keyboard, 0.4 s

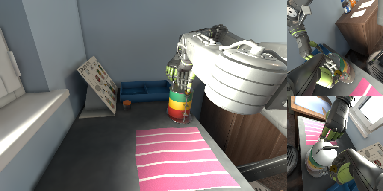R 182 243 745, 4 100 4, -65 5 -75, 20, tips 14 29 124, 21 64 125, 4 65 126, -12 61 122, -27 62 109. L 201 238 599, -1 100 -6, -25 -6 -97, 13, tips 16 -34 123, 21 -63 125, 3 -62 125, -13 -58 122, -28 -61 110. Base. Camera 420, 0 41 91, 100 1 0

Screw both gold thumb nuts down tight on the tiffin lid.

R> s1 e33 x15 L> a1 r1 s1 e34 x13 thumb -1 -2 0 little 0 1 0
